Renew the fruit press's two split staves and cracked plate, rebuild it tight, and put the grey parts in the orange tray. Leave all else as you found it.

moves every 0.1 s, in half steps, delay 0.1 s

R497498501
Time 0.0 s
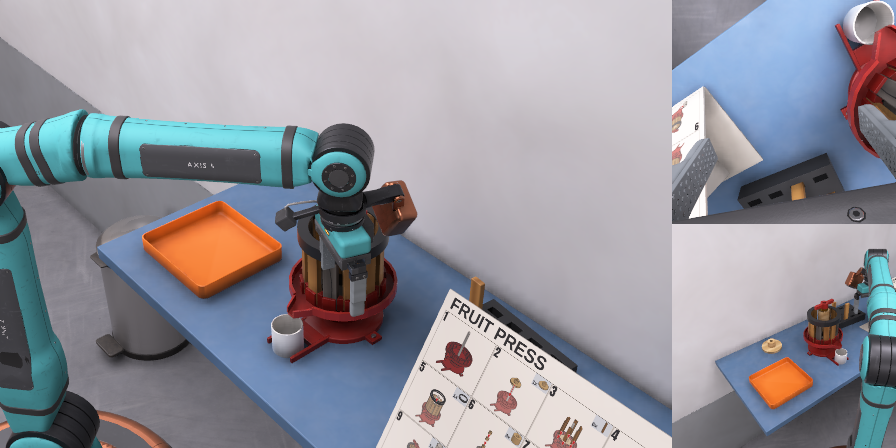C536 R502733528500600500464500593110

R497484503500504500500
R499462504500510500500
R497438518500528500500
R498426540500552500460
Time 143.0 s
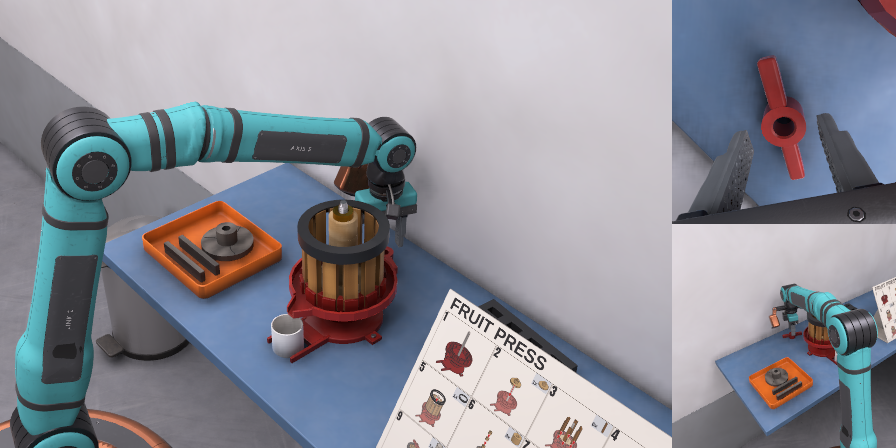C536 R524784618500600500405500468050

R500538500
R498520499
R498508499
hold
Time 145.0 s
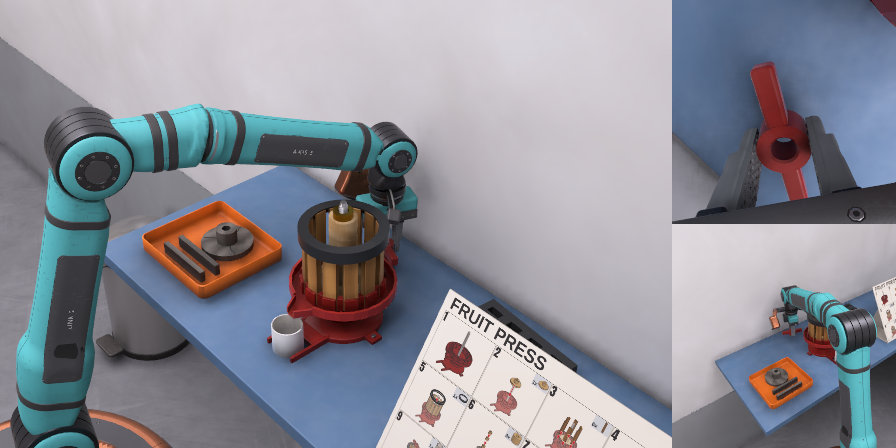C536 R524778618500600500405500468034

R490354480
R483356469
R478360459
R470366445
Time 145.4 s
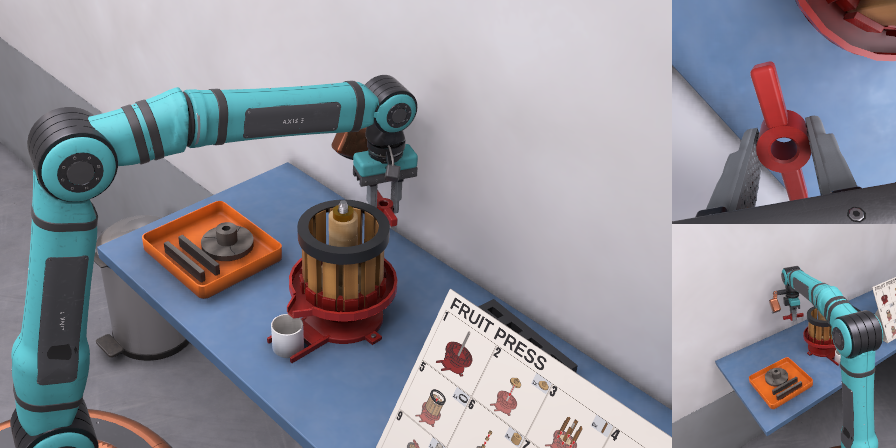C536 R522752614499600501405500468034

R466372433
R458386418
R452400405
R444420392
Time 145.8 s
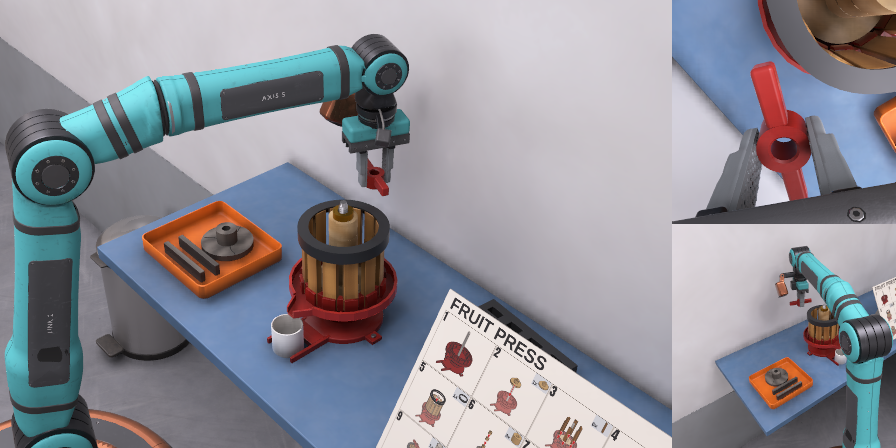C536 R516729601499600501405500468034

R441438389
R448464400
R458486420
R474508451
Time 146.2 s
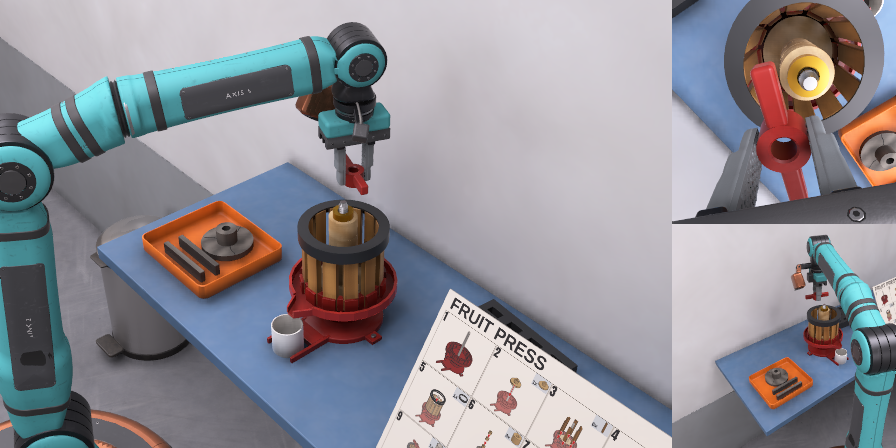C536 R506719582500600501405500468034

R487518476
R496516494
hold
R496498499
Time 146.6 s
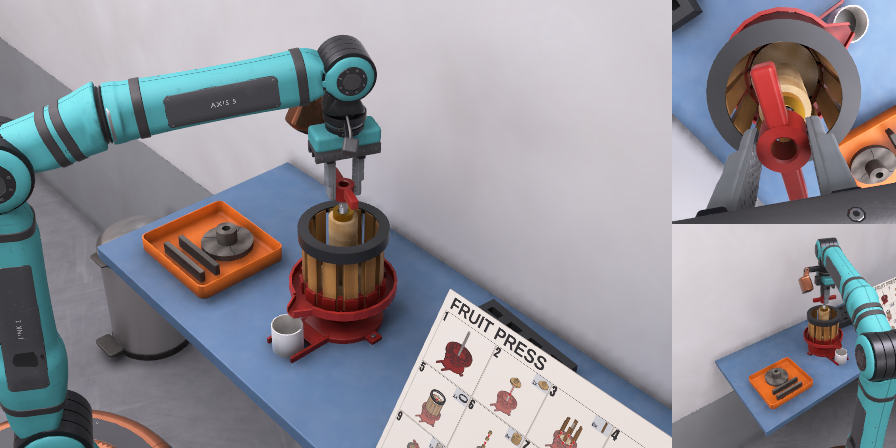C536 R504722577499600500405499468034

hold
hold
R498502499
R497508501
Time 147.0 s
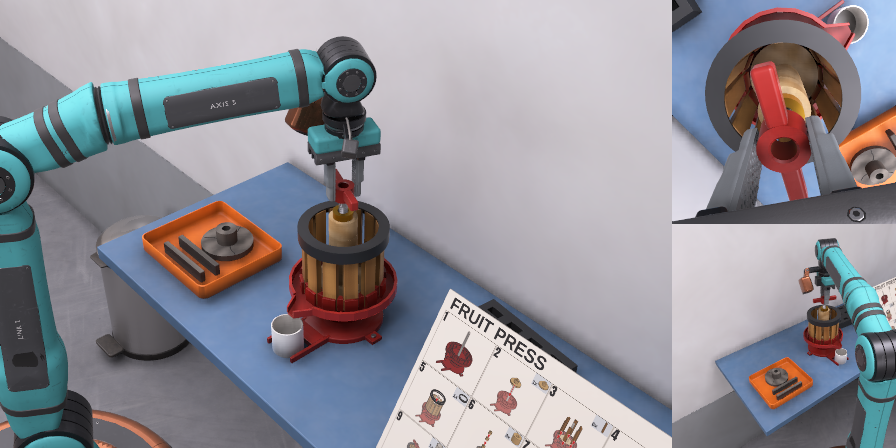C536 R503723577499600500405500468034

R497512501
R497512501
R498506499
R498502499500502500500
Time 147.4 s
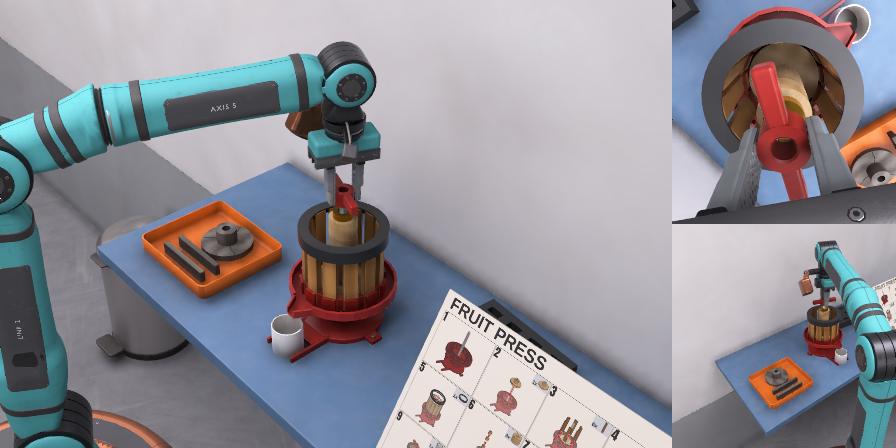C536 R503725577500600500405500468034

R498502499500518500500
R498502499500540500500
R498502499500570500500
R498502500500594500500
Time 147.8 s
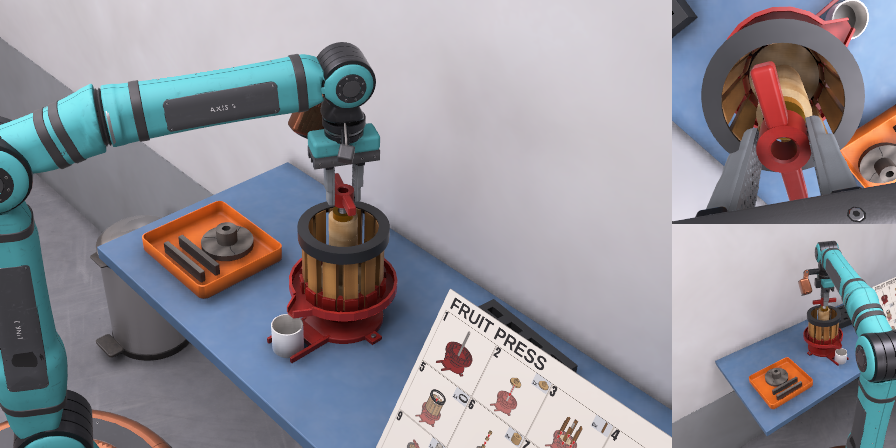C536 R503725577500600500401500483034

R498502500500614500500
R498502500500624500500
R498502500500628500500
R497502499500630500500
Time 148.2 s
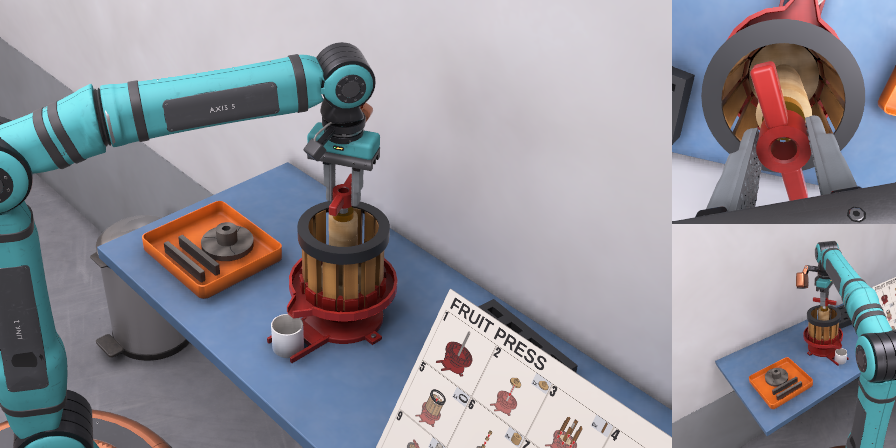C536 R503725577500600501415500553034

R499502498500628500500
R498502499500628500500
R498502499500626500500
R498502499500626500500
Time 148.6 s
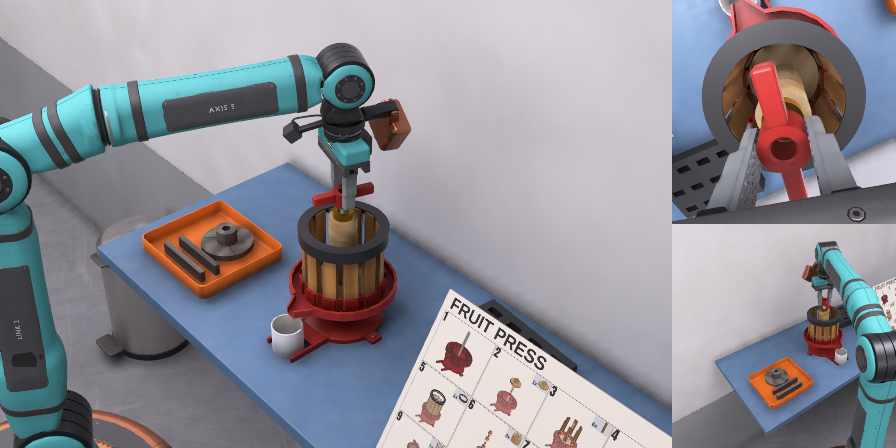C536 R503725577500600500481500598034

R498502500500624500500
R498502500500622500500
R498498501500592500500
R497492499500550500500
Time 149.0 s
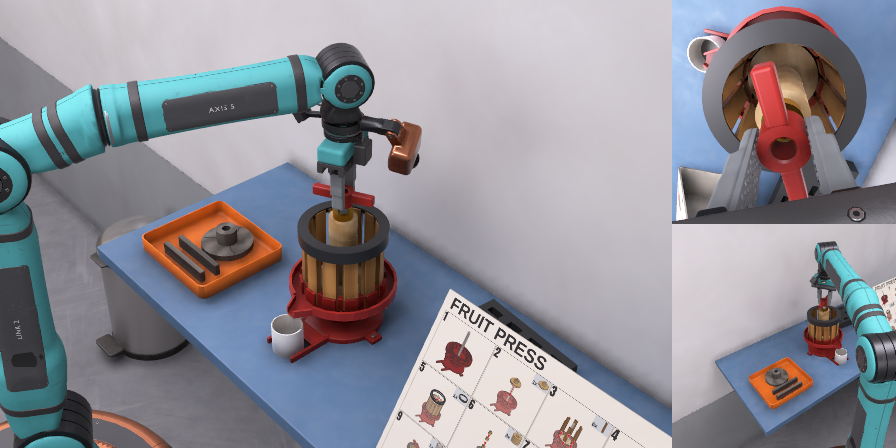C536 R503725577500600500555500583034

R499490498
hold
hold
R497490500500502500516
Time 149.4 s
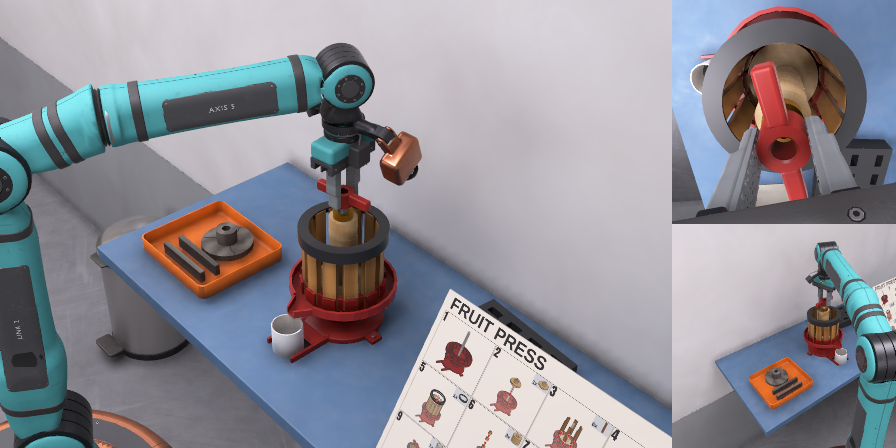C536 R503725577500600500566500575034

hold
hold
R500498500
hold
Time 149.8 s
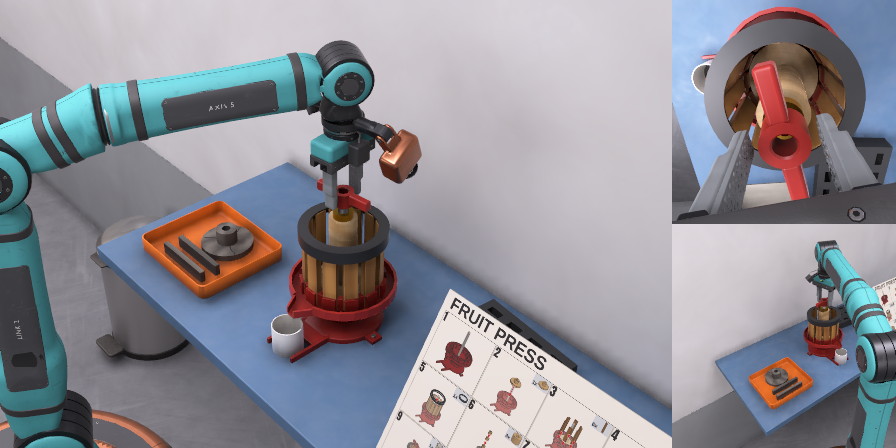C536 R503724577500600500566500575050

hold
hold
R497480500
R497464500
R493460501
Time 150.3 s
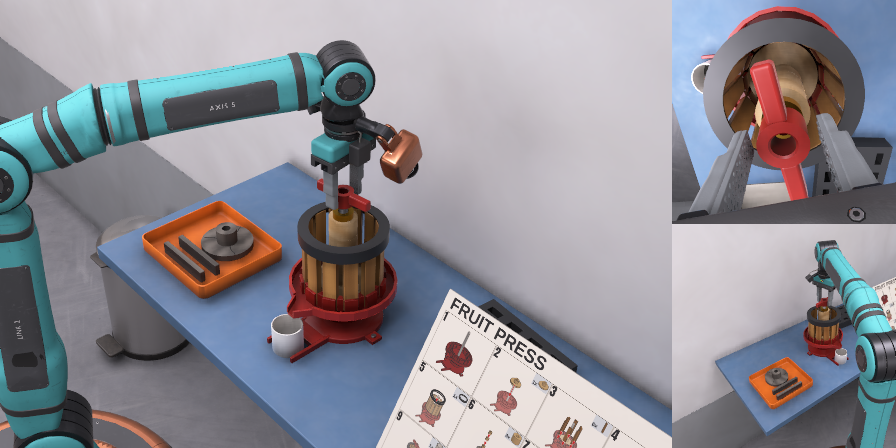C536 R503723577500600500566500575050

R483470502500500500466
R453482504
R429490507
R437494505
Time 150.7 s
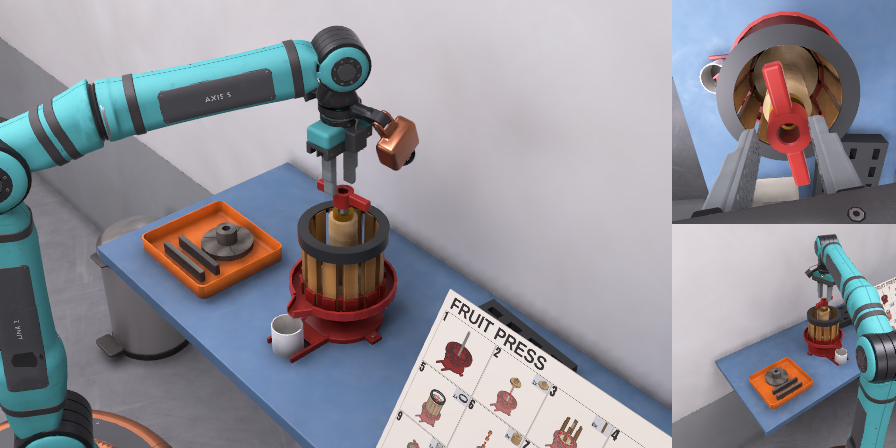C536 R499718578500600500566500575017

R469498504
hold
R500500500500500500484
hold
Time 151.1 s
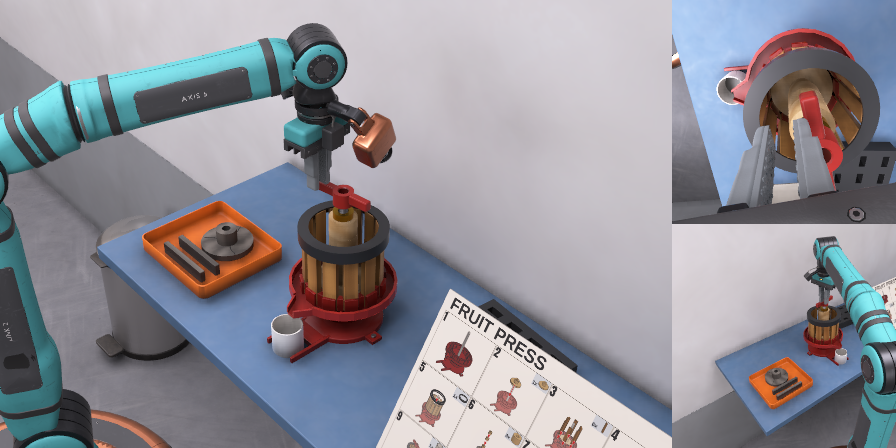C536 R493718579500600500566500575016

hold
hold
R497502500
R497518500
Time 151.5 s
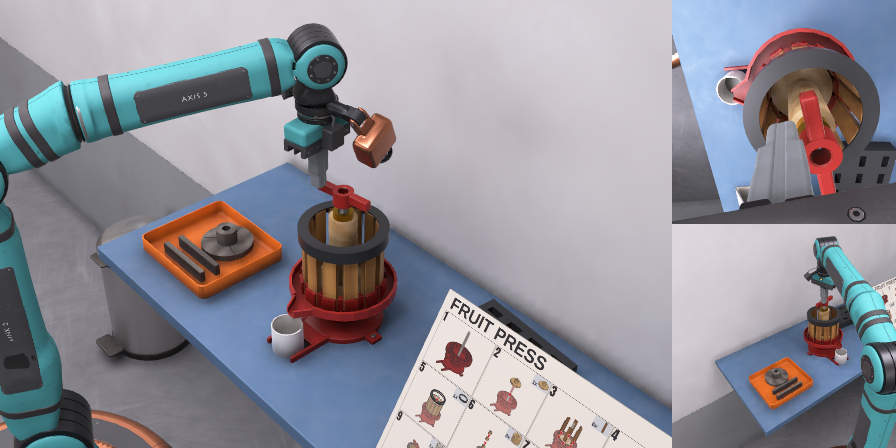C536 R493718578501600500566500575000

R497536500
R499542498
R497534500
R497518500
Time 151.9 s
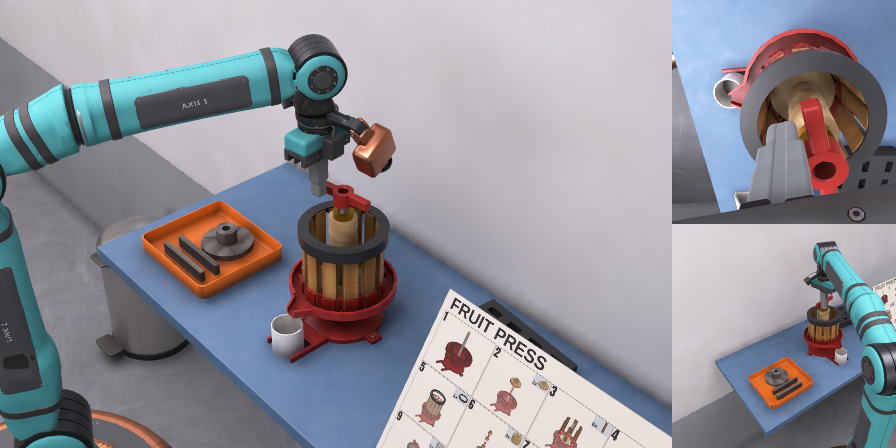C536 R493724578500600500566500575000

R497506500
hold
hold
hold
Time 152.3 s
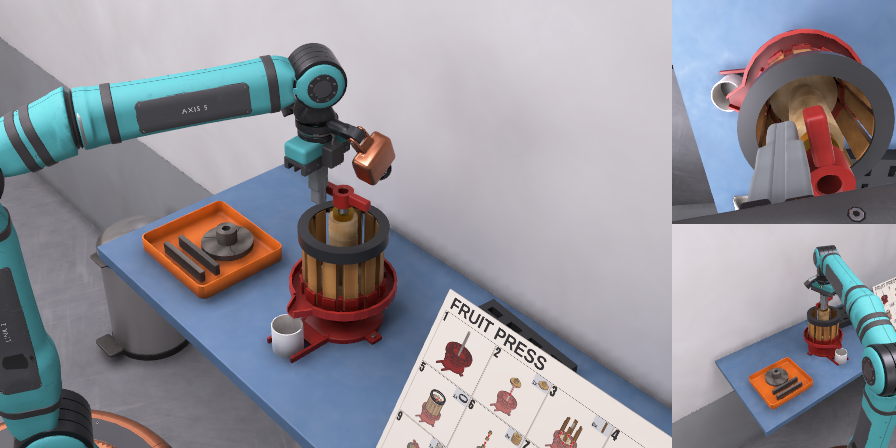C536 R493726578501600500566500575000

R507498523
R520498547
R554500562
R587500554
R606502506
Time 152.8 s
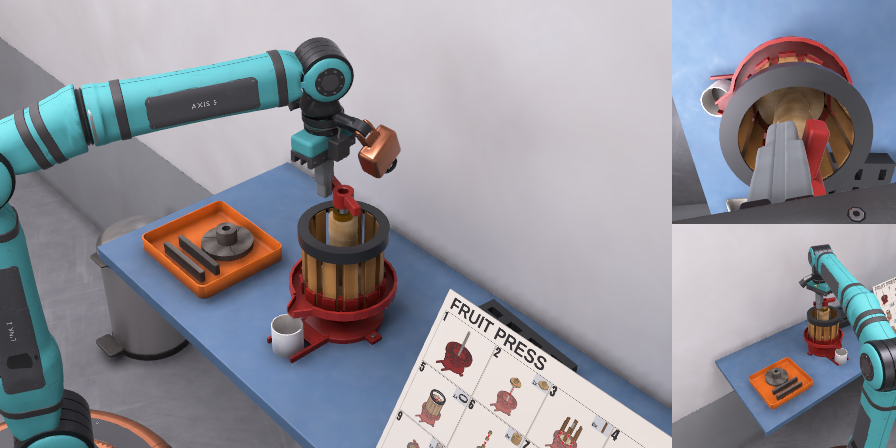C536 R499726586501600500566500575000

R600500450
R554498397
R501498380
R435498400
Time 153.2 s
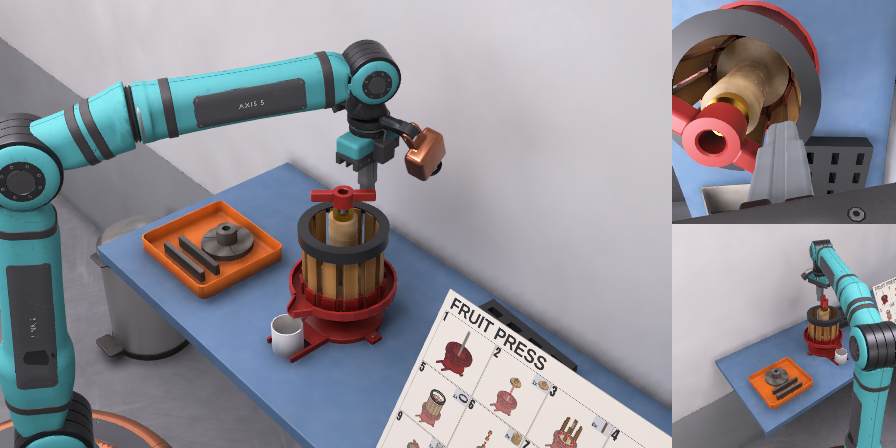C536 R515727577500600500566500575000

R393498440
R381498504
R396498560
R447500603
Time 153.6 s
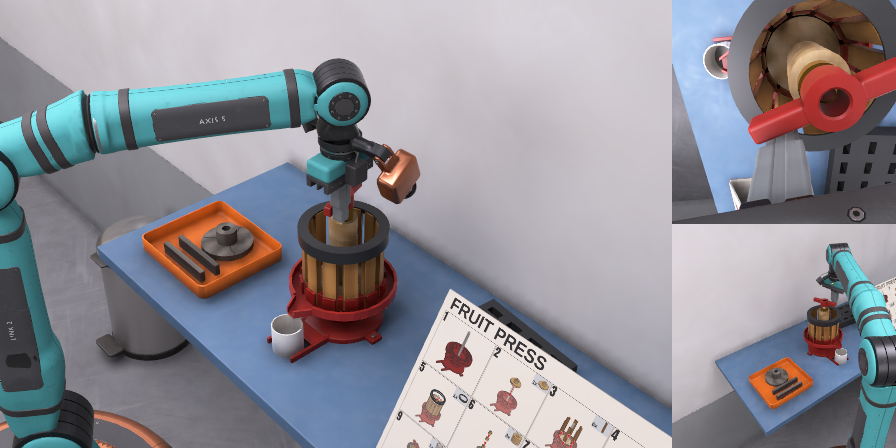C536 R497726569501600500566499575000

R501500616
R563502596
R604502558
R614502494
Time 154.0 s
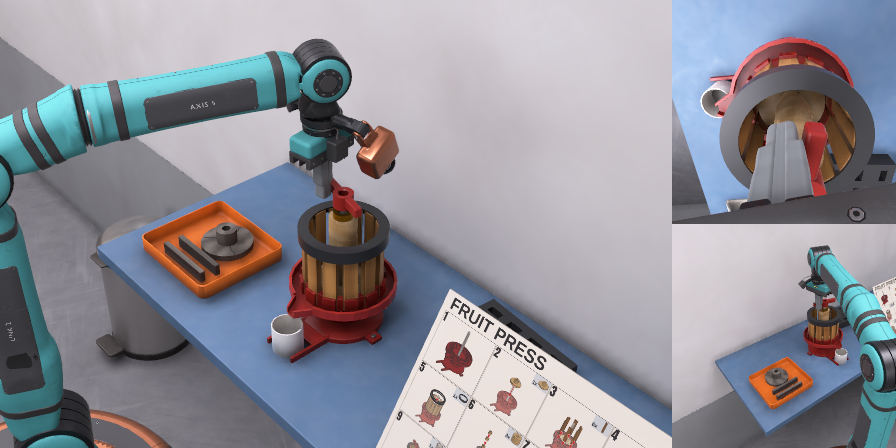C536 R499727587501600499566500575000

R598500436
R544498392
R489498379
R427498405
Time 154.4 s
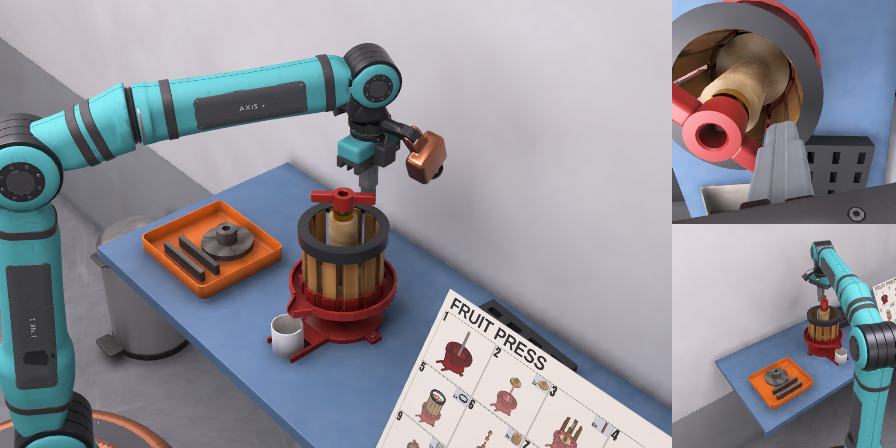C536 R514728576500600500566500575000

R390498448
R383498516
R402498571
R455500609
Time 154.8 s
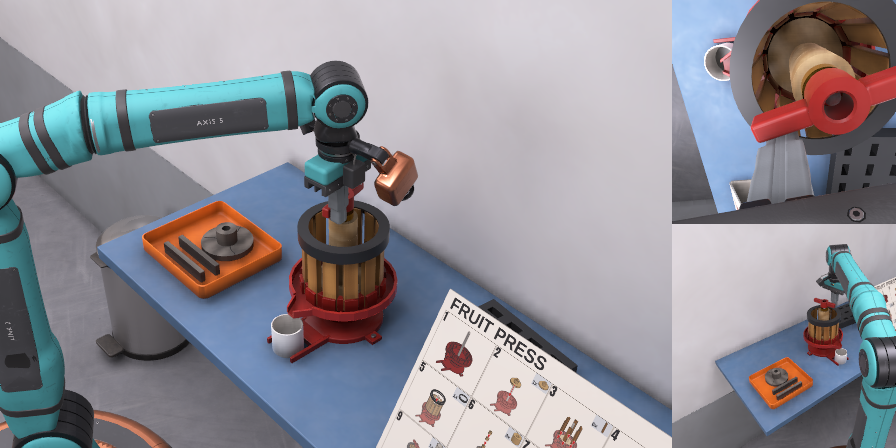C536 R496727569501600500566499575000

R511500618
R572502591
R607502547
R612500479
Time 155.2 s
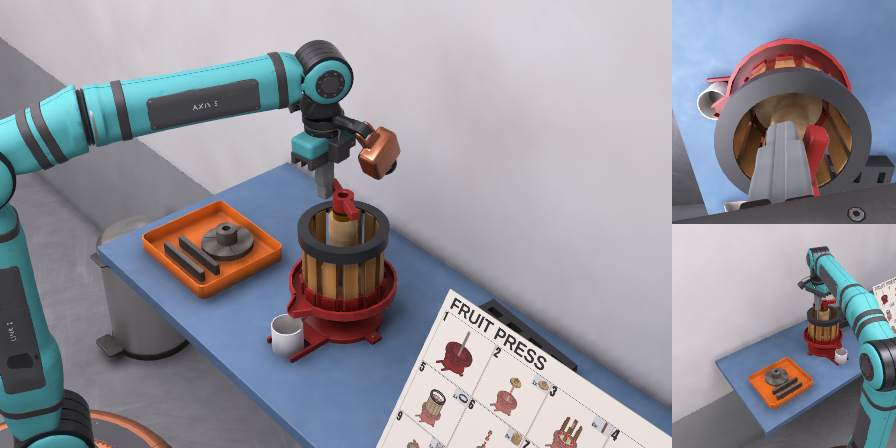C536 R500728588501600499566500575000

R590500427
R534498387
R478498381
R419498411
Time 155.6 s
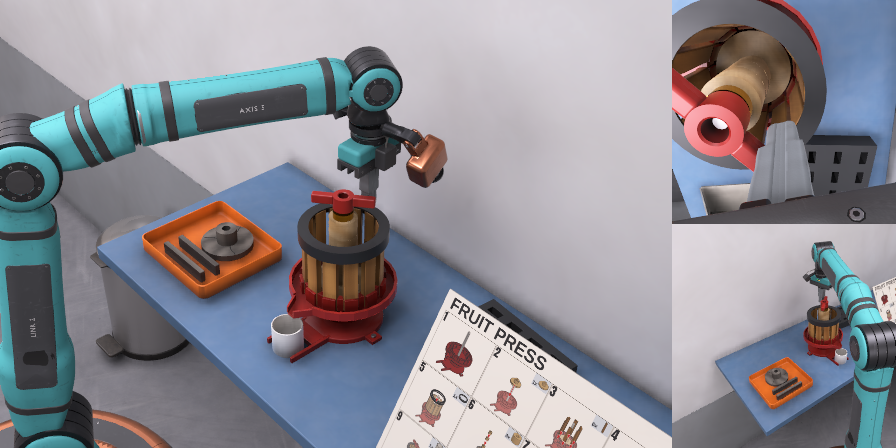C536 R514729575500600500566500575000

R386498459
R385498527
R409500578
R466502613
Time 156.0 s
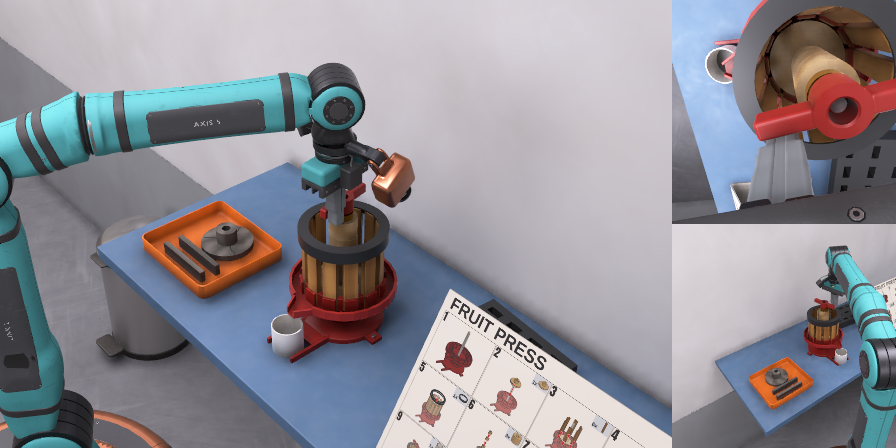C536 R495728570501600500566499575000

R522500616
R581502583
R611500536
R604500470
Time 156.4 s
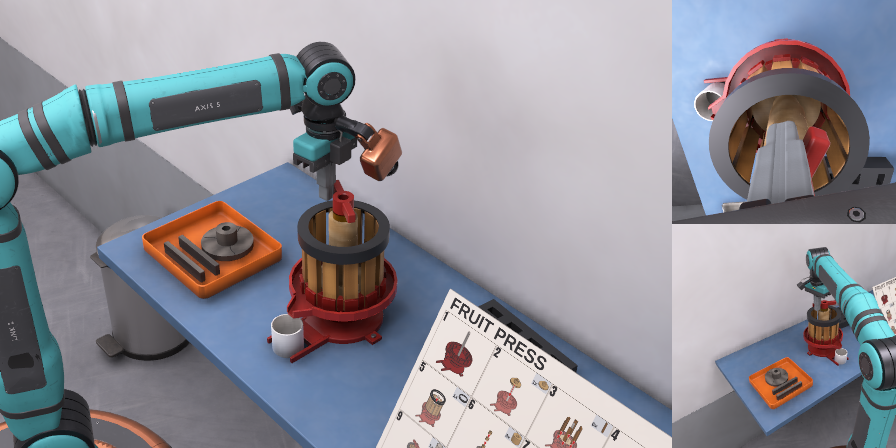C536 R501729588501600499566500575000

R575500421
R526498403
R491498414
R471498440
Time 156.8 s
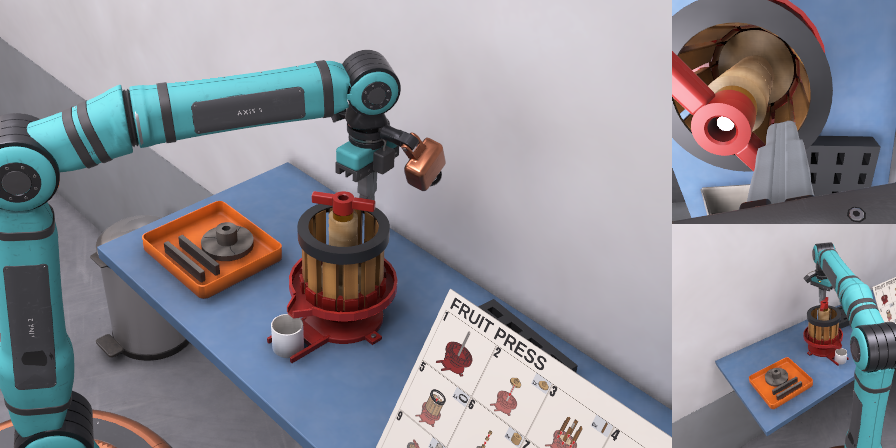C536 R513729575500600500566500575000

R471498461
R481498482
hold
hold
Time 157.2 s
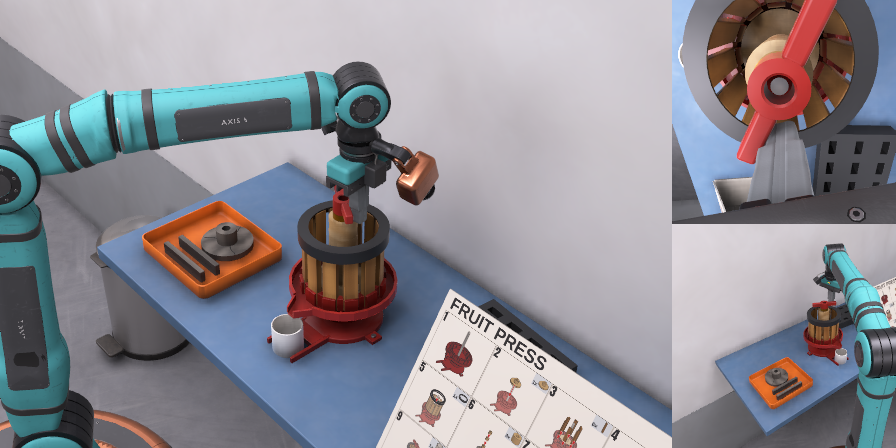C536 R510729569501600500566499575000

hold
R502474499
R508448503
R511420509
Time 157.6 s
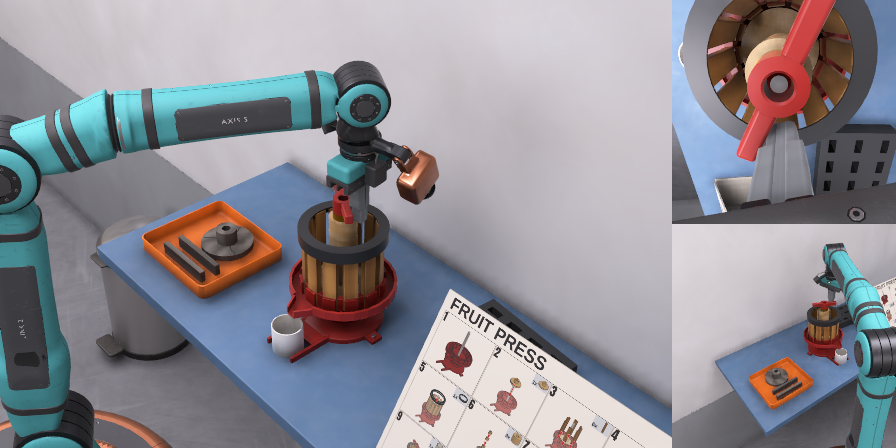C536 R510726569501600500566499575000

R506416513
R477410504
R442406492500500500540
R408408480500500500540
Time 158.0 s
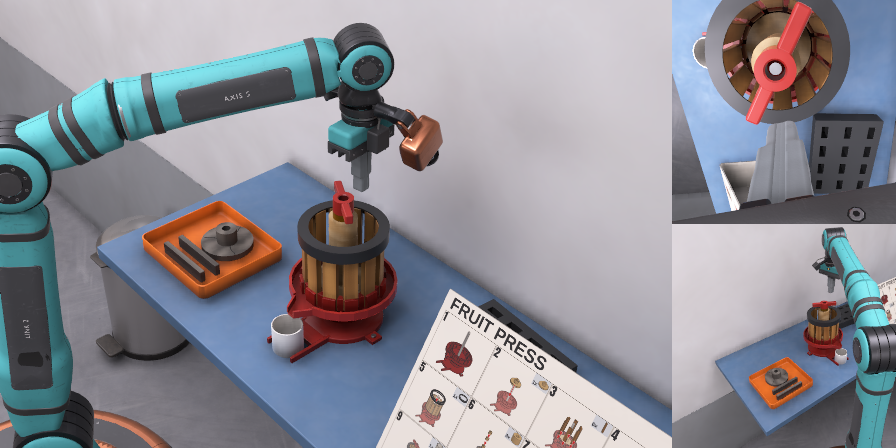C536 R507709570501600500566500575000

R393422475500500500540
R404442475500500500540
R428460481500500500540
R460480490498500501540
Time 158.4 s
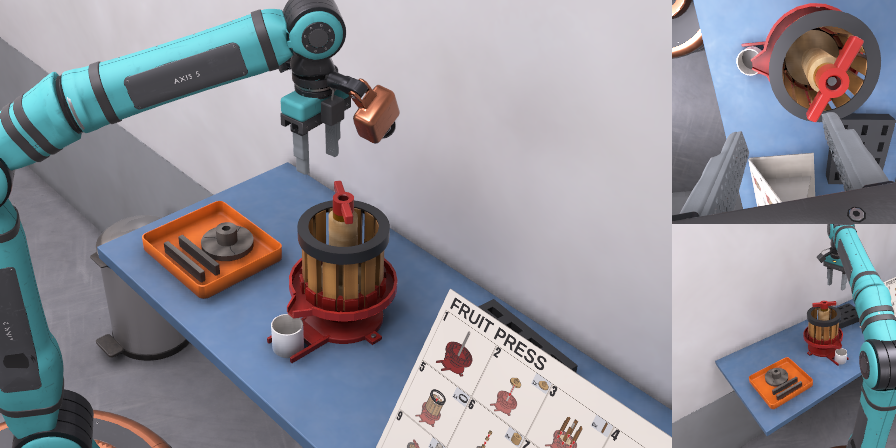C536 R490698566501600500566499575078

R483492496498500501532
hold
hold
hold
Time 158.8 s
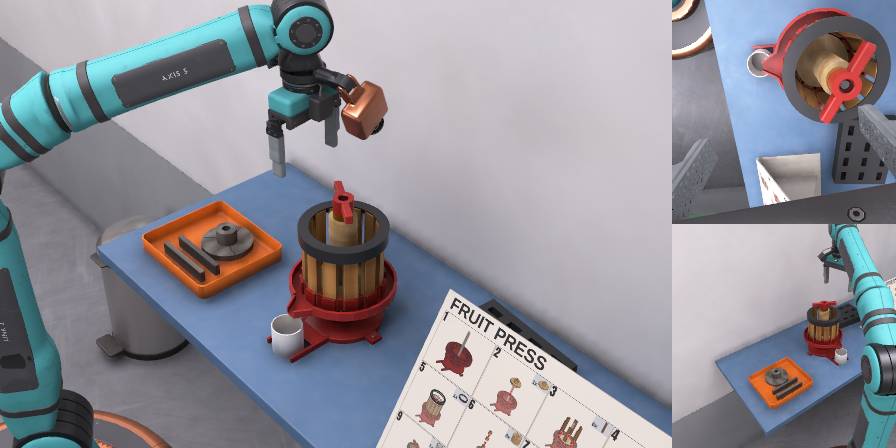C536 R488697565501600499566500575110

hold
hold
hold
hold
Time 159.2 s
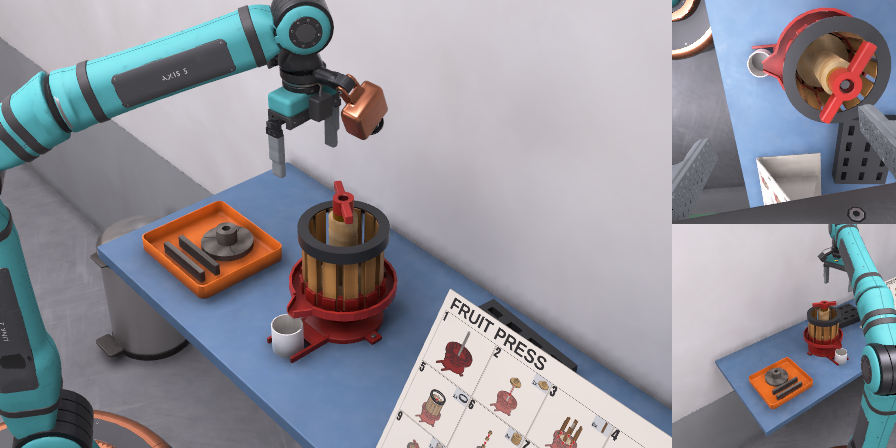C536 R488697565501600499566500575110

hold
hold
hold
hold
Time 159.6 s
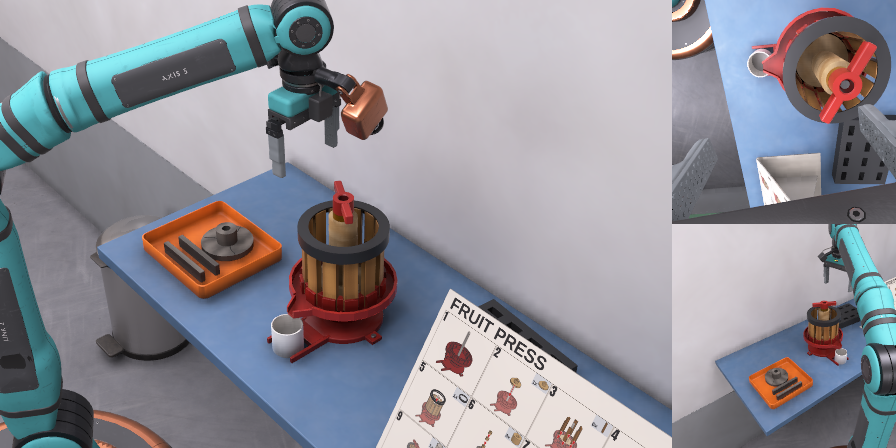C536 R488697565501600499566500575110

done
